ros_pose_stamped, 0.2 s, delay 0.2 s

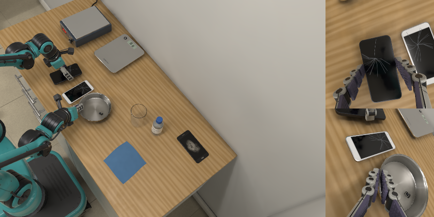R 423 20 40, 59 38 -71, 75 -57 32, 5. L 476 218 40, 27 -2 -96, -11 -99 -1, 69. Camera 175 -639 1330, 38 29 -88, 78 -61 13
right_pose: {position: {x: 0.4235, y: 0.0196, z: 0.0401}, orientation: {x: -0.801, y: -0.461, z: -0.381, w: 0.018}}
right_gripper: {position: 0.0050}
left_pose: {position: {x: 0.4764, y: 0.2180, z: 0.0402}, orientation: {x: 0.989, y: -0.054, z: 0.135, w: 0.005}}
left_gripper: {position: 0.0692}

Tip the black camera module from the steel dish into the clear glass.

right_pose: {position: {x: 0.4237, y: 0.0192, z: 0.0405}, orientation: {x: -0.800, y: -0.462, z: -0.383, w: 0.015}}
right_gripper: {position: 0.0000}
left_pose: {position: {x: 0.4759, y: 0.2201, z: 0.0206}, orientation: {x: 0.989, y: -0.046, z: 0.140, w: 0.005}}
left_gripper: {position: 0.0592}
